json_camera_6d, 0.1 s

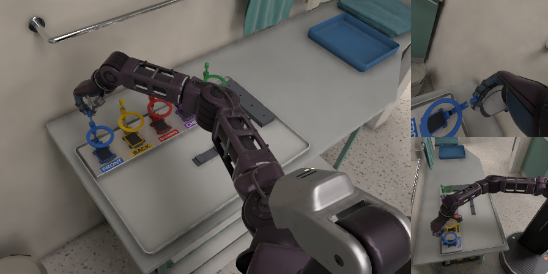R -319 -72 1036, -8 65 76, -93 -33 18, 6, tips 13 30 104, 20 48 105, 5 47 105, -8 35 47, -18 35 43. Base. Camera 1684, 7 -65 -76
{"arm": {"position": [-0.319, -0.072, 1.036], "rotation": [-0.367, 0.686, -0.628, -0.926, -0.332, 0.179], "gripper": 0.006, "thumb": [0.013, 0.030, 0.104], "index": [0.020, 0.048, 0.105], "middle": [0.005, 0.047, 0.105], "ring": [-0.008, 0.035, 0.047], "little": [-0.018, 0.035, 0.043]}, "base": [0.000, 0.000, 0.000]}

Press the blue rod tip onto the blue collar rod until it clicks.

{"arm": {"position": [-0.319, -0.069, 1.040], "rotation": [-0.368, 0.686, -0.628, -0.926, -0.333, 0.179], "gripper": 0.000, "thumb": [0.013, 0.046, 0.098], "index": [0.018, 0.038, 0.101], "middle": [0.005, 0.039, 0.101], "ring": [-0.008, 0.035, 0.047], "little": [-0.018, 0.035, 0.043]}, "base": [0.000, 0.000, 0.000]}
